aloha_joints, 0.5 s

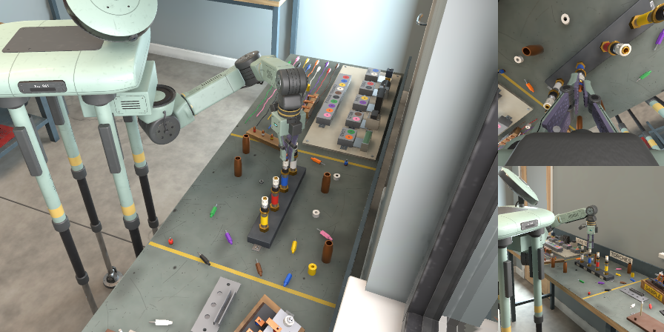R joints -29 106 65 103 67 109 163, 621 -192 1022, 0 0 -100, -90 -43 0, 6. Torso joints 602. Base. Camera 444 -1230 1854, 5 76 -64, 100 -6 0
[-0.500, 1.858, 1.139, 1.794, 1.170, 1.905, 2.845, 0.05, 0.602, 0.000, 0.000, 0.000]

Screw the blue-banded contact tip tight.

[-0.501, 1.858, 1.139, 1.794, 1.170, 1.905, 2.842, 0.15, 0.602, 0.000, 0.000, 0.000]
